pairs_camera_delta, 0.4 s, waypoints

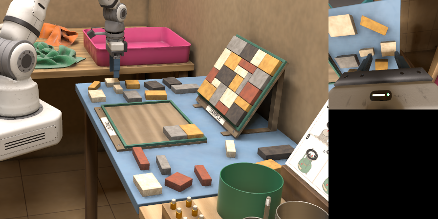R -187 -143 1961, -4 93 37, -29 -37 88, 65. Camera 661, 5 -93 -37

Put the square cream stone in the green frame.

position x=-9 y=+1 z=+19
